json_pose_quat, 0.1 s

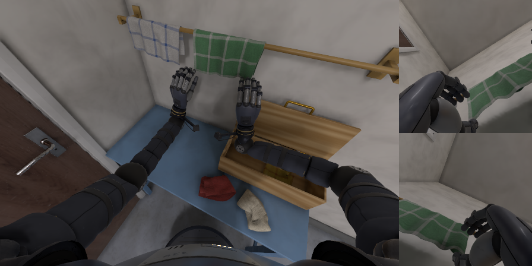R 568 -149 415, 85 -9 52, -49 24 84, 40, tips 15 19 124, 21 74 126, 4 74 125, -13 75 122, -27 76 109. L 655 21 396, 68 -50 54, 49 -25 -84, 40, tips 15 -20 124, 21 -74 125, 4 -74 125, -13 -75 122, -28 -77 109. Base. Head 0 52. Camera 125 0 719, 61 0 -79, 0 -100 0
{"right": {"position": [0.568, -0.149, 0.415], "rotation": [0.700, 0.331, 0.363, 0.519], "gripper": 0.040, "thumb": [0.015, 0.019, 0.124], "index": [0.021, 0.074, 0.126], "middle": [0.004, 0.074, 0.125], "ring": [-0.013, 0.075, 0.122], "little": [-0.027, 0.076, 0.109]}, "left": {"position": [0.655, 0.021, 0.396], "rotation": [0.430, -0.195, 0.438, -0.765], "gripper": 0.040, "thumb": [0.015, -0.020, 0.124], "index": [0.021, -0.074, 0.125], "middle": [0.004, -0.074, 0.125], "ring": [-0.013, -0.075, 0.122], "little": [-0.028, -0.077, 0.109]}, "base": [0.000, 0.000, 0.000], "head": [0.000, 0.909]}

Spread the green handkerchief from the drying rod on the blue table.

{"right": {"position": [0.580, -0.156, 0.421], "rotation": [0.700, 0.332, 0.363, 0.518], "middle": [0.004, 0.075, 0.125], "little": [-0.027, 0.077, 0.109]}, "left": {"position": [0.667, 0.015, 0.404], "rotation": [0.430, -0.196, 0.439, -0.764], "gripper": 0.039, "thumb": [0.015, -0.019, 0.124]}}
